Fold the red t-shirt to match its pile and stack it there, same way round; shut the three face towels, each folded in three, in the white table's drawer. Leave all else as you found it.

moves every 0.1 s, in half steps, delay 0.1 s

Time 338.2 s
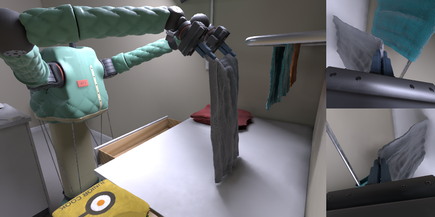C517 R542509410557568453448573543004e396481381 L573509448557568453552426457003e520478599

R465562528510500513500e509530495 L466564530510500513500e509526499
R462558534510500513500e509530495 L461558533510500513500e507526503
R457556538510500513500e506530494 L456556536510500513500e506524506
R452552541510500513500e503528493 L452552541512500512500
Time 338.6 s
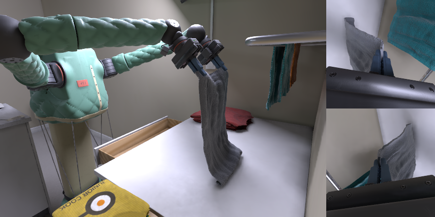C517 R535523416551575458442566548004e395485379 L565523454550575458558434452003e521481603

R450550542512500512500e503526493 L449550543512500512500
R449550543512500512500 L448550541510500513500
R449548543509500511500 L450550542510500513500
R450550542509500511500 L452552541510500513500
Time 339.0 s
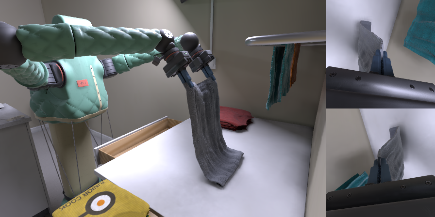C517 R524534424544582464437557552004e393489377 L555534462544582464563443448003e522484608

R452552541510500513500 L452552541510500513500
R454554540510500513500e505526497 L452552541510500513500e505522509
R456552539509500511500 L454552540509500511500e504520507
R451552539509500511500 L454552540511500510500e505522504
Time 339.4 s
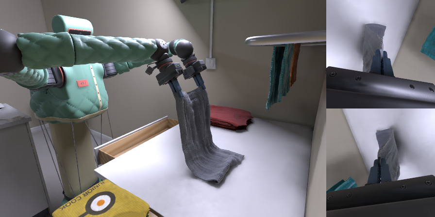C517 R515546432537588469432548556004e392493375 L546545470537588469568452444003e522487613

R453550538509500511500 L454552540511500510500e506524506
R454550540509500511500 L453550538509500511500e505524509
R454550540509500511500 L453550538509500511500
R452554541512500512500 L451552539510500513500
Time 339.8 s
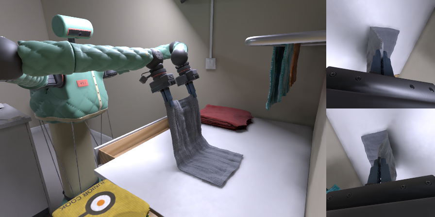C517 R505557440530592475429539558004e391497374 L536557478530592475571461442003e522490617

R454550540512500512500 L453550538510500513500
R453550538509500511500 L454550540510500513500
R451548539509500511500 L452548541511500510500e504520502
R450550542510500513500 L450550542512500512500e504520502
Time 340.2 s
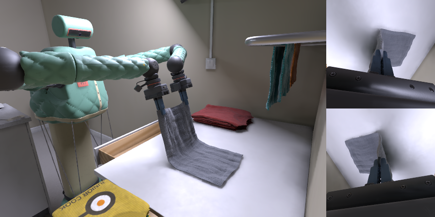C517 R495568448523596481426529561004e391504372 L527568486522596481574471439003e523495621

R452548541510500513500 L451548539510500513500e504524502
R452550541510500513500e507530500 L449550540510500513500e505528504
R451548539512500512500e506532499 L452548541510500513500e503524501
R450548542514500515500e506536499 L450548542515500517500e505528497
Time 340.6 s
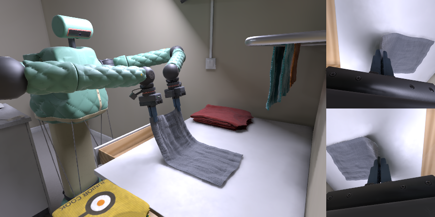C517 R486579456514598488424518562004e392509372 L516579494514598488576481438003e523499623

R449546540516500518500e507540500 L449546540516500518500e506532494
R458538535515500517500 L457538533515500517500e505526490
R471526525513500513500 L471526525513500513500
R482512513 L482512513
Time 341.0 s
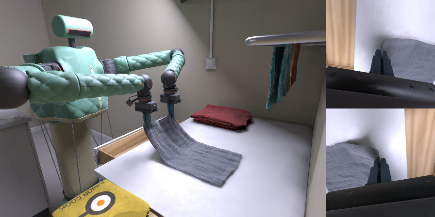C517 R477588464503600498423503564004e392516372 L507588502502600498577497437003e523503624

hold
hold
hold
R498498501
hold
